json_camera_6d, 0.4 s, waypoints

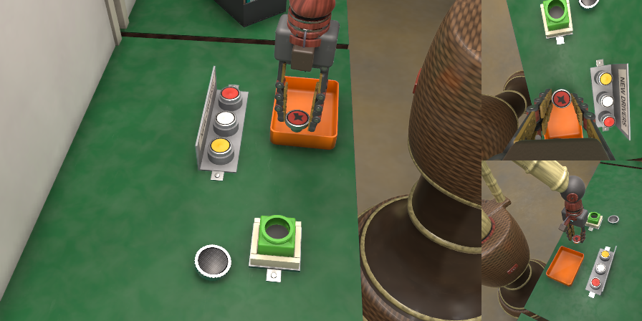R 101 -85 886, 0 67 75, -97 -17 15, 43. Camera 738, -1 -65 -76
{"arm": {"position": [0.101, -0.085, 0.886], "rotation": [-0.231, 0.727, -0.647, -0.973, -0.172, 0.153], "gripper": 0.043}}

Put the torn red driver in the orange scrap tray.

{"arm": {"position": [0.120, -0.148, 0.953], "rotation": [-0.527, 0.645, -0.554, -0.850, -0.394, 0.351], "gripper": 0.038}}
